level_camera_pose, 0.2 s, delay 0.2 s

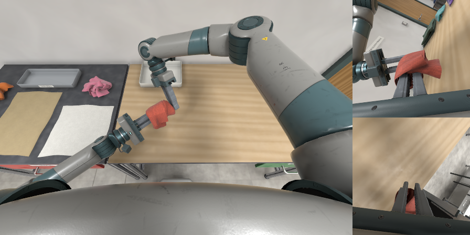R -7 556 382, 36 82 -45, 52 -57 -64, 17. L -77 542 343, 78 0 63, 33 85 -41, 8. Base. Head 0 60. Camera 1509, 0 87 50, 100 0 0
R498639346536582455552443436017 L481635336578500563533585459008 B500500500 E500500

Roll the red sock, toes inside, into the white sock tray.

R498639345536582456552443436040 L481635336578500563533585459009
